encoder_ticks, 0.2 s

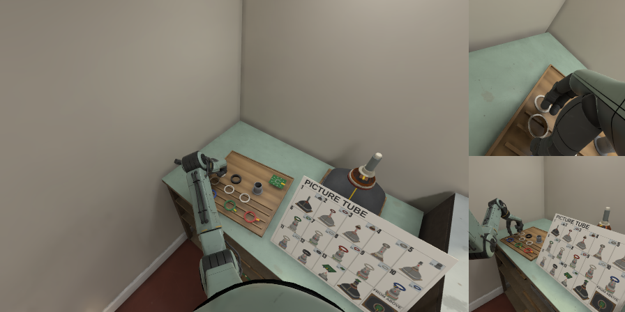R joints -43 24 86 -26 -84 43, 598 373 54, 0 0 -100, 100 -7 0, 54, tips 20 20 148, 31 92 150, 8 93 150, -14 48 80. Torso joints 599. Base. Camera 102 35 819, 62 30 -72, 43 -90 0
1563,2326,3029,1752,1091,2540,54,20,20,148,31,92,150,8,93,150,-14,48,80,599,0,0,2048

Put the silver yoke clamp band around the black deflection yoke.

1564,2320,3007,1750,1120,2553,54,20,19,148,31,92,150,8,93,150,-14,48,80,599,0,0,2048
